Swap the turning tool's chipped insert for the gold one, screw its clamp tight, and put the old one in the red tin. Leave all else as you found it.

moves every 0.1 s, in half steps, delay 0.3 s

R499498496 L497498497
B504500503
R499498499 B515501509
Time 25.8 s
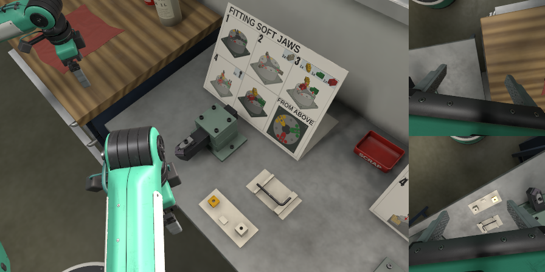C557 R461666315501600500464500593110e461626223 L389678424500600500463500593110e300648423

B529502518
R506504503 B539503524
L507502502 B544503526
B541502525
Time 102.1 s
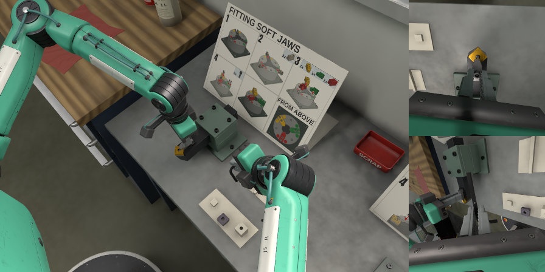C557 R495691348453571553547571447006e497654229 L461709378501600500454500589012e382631422

L496498498500608500500e505520504
L494498499500608500500
L494498499500608500500e505518504
L494498499500608500500
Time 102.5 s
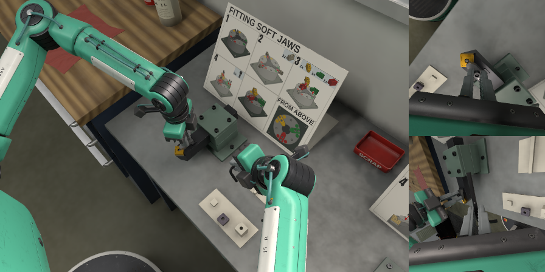C557 R495691348453571553547571447006e497654229 L461709378501600500532500595012e381635424

L496498501500606500500e506514501
L497498500500606500500
L497498500500608500500
L497498500500608500500e502514503
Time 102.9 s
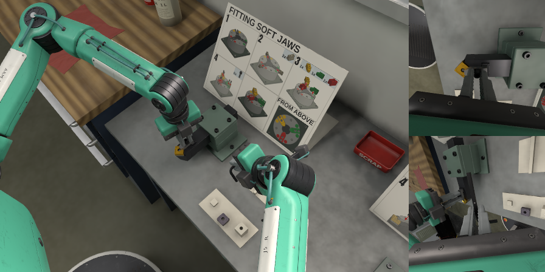C557 R495691348453571553547571447006e497654229 L461709378500600500586500551012e381639425

L497498500500608500500
L497498500502608499500
L497498500499608498500e504514502
L497498500499608498500
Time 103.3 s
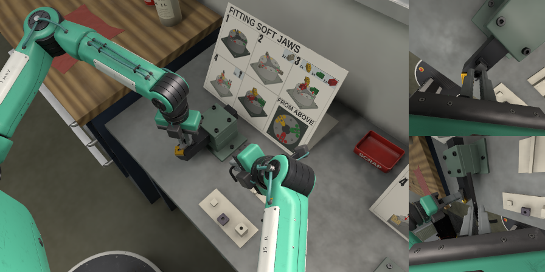C557 R495691348453571553547571447006e497654229 L461709378500600499593500463012e382642426

L499498498499606498500e501510502
L499498498500606500500
L499498498500600500510
L499498498499564498509
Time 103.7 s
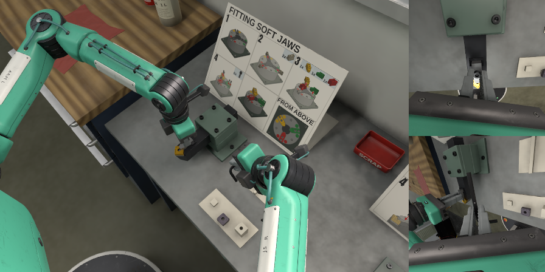C557 R495691348453571553547571447006e497654229 L461709378500600500538500407012e382645426

Le500498500
L499498498500504500500
L499498498
hold
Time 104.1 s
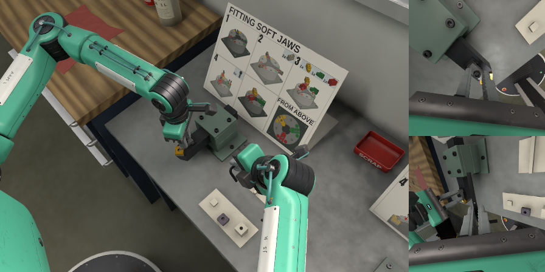C557 R495691348453571553547571447006e497654229 L461709378500600500472500404021e382647427

hold
hold
L499498498500454500500
L499498498500410500500
L499498498500394500500e506492495
